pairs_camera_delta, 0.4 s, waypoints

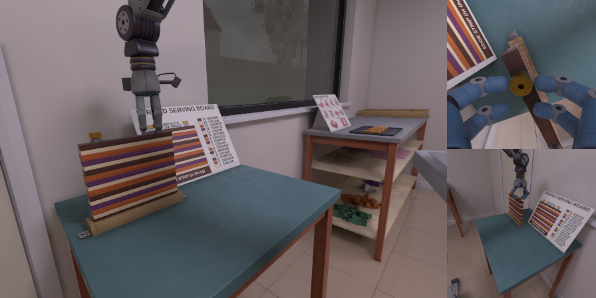R -193 -49 581, 5 97 22, 36 19 -91, 28, tips 19 -22 130, 18 22 130, -18 22 130, -18 -22 130. Base. Camera 1132, -4 -97 -23

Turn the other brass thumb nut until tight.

position x=+0 y=+0 z=+0 rotation rx=+0.0 ry=+0.3 rz=+0.0 grip=-10 thumb thumb_x=+0 thumb_y=+5 thumb_z=+0 index index_x=+0 index_y=-5 index_z=+0 middle middle_x=+0 middle_y=-5 middle_z=+0 ring ring_x=+0 ring_y=+5 ring_z=+0 | base forward=+0 left=+0 turn_left=+0.0
